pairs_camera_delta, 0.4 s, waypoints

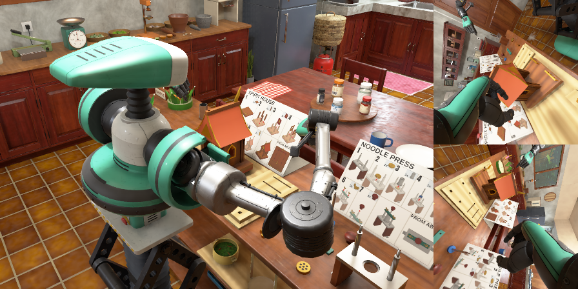R 305 4 1127, 54 51 67, -51 -44 74, 20, tips 15 22 124, 15 71 126, 7 43 74, -10 40 66, -22 39 60. L -151 -209 1634, 36 64 68, -61 -39 69, 13, tips 15 -27 124, 15 -66 125, 7 -43 74, -10 -40 66, -22 -39 60. Base. Camera 986, 0 -86 -51

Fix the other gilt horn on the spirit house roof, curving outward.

R: position x=+1 y=+0 z=+0 grip=+1 thumb thumb_x=+0 thumb_y=+0 thumb_z=+0 index index_x=+0 index_y=+0 index_z=+0 middle middle_x=+0 middle_y=+0 middle_z=+0 ring ring_x=+0 ring_y=+0 ring_z=+0 little little_x=+0 little_y=-1 little_z=-1 | L: position x=-52 y=+142 z=+71 rotation rx=+2.1 ry=+0.8 rz=-1.3 thumb thumb_x=+0 thumb_y=+0 thumb_z=+0 index index_x=+0 index_y=+0 index_z=-1 middle middle_x=+0 middle_y=-1 middle_z=-1 ring ring_x=+0 ring_y=+0 ring_z=+0 little little_x=+0 little_y=+0 little_z=+0
